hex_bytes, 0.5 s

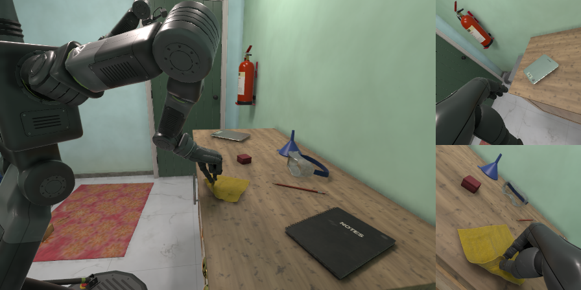R -10 335 638, 20 98 8, 93 -21 32, 0, tips 15 38 126, 16 52 126, 6 45 63, -10 43 56, -22 42 51. L -236 -53 1044, 0 100 0, -55 0 -84, 96, tips 15 12 123, 21 -106 124, 4 -106 125, -13 -107 122, -28 -104 102. Camera 1274, 0 32 95, 100 -2 0

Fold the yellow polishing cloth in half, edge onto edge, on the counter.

7929DC79FB1A7E3B4CFFF7F97D48127F883481480080080080080080080080080080280A7FD800800800000800800800800800800800800800800800800800800800
